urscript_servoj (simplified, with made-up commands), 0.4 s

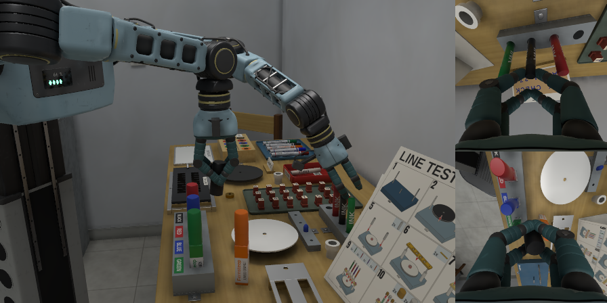R joints 99 10 -106 81 -79 77 -144, 481 13 214, 0 0 -100, 84 54 0, 0, tips 19 0 127, 19 6 132, -19 5 132, -19 -1 127. L joints 81 31 -103 60 62 -55 -21, 682 287 122, 46 21 -86, -43 90 0, 10, tips 19 12 130, 19 -14 130, -19 -5 128, -19 5 128. Torso joints 775. Base. Camera 865 -627 487, -47 84 -29, 88 48 -2
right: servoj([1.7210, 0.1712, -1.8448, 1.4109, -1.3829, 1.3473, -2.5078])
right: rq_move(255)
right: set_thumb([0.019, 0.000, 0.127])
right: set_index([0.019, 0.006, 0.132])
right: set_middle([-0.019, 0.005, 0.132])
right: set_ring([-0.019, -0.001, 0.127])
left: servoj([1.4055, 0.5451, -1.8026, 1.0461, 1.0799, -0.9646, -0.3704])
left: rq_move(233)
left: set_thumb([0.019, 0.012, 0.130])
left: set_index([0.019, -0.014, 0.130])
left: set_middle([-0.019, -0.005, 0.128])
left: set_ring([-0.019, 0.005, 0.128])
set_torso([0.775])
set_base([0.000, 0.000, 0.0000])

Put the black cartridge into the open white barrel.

right: servoj([1.7215, 0.1717, -1.8447, 1.4125, -1.3830, 1.3473, -2.5067])
right: set_thumb([0.018, 0.031, 0.099])
right: set_index([0.019, -0.042, 0.072])
right: set_middle([-0.019, -0.043, 0.071])
right: set_ring([-0.019, 0.040, 0.079])
left: servoj([1.5174, 0.6490, -1.7694, 1.2759, 1.0772, -1.1271, -0.3023])
left: rq_move(255)
left: set_thumb([0.019, -0.001, 0.124])
left: set_index([0.019, 0.009, 0.119])
left: set_middle([-0.019, 0.009, 0.120])
left: set_ring([-0.019, -0.009, 0.120])
set_base([0.000, 0.000, 0.0001])
